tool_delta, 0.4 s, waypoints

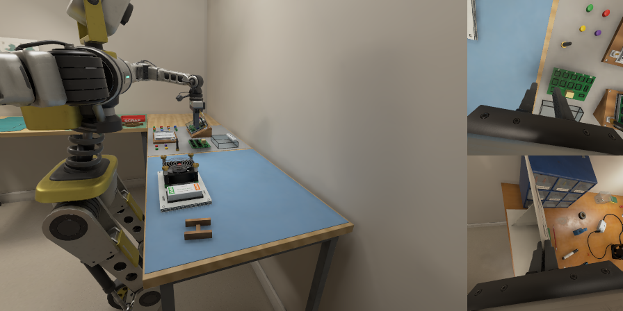R -243 145 -117, -23 78 -59, -83 -47 -30, 3. L -182 246 1073, 0 100 0, -35 0 94, 31. Base. Camera 399, 2 36 93, 100 -5 0

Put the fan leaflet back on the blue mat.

R544374426515501512497 L500500500 B500500500
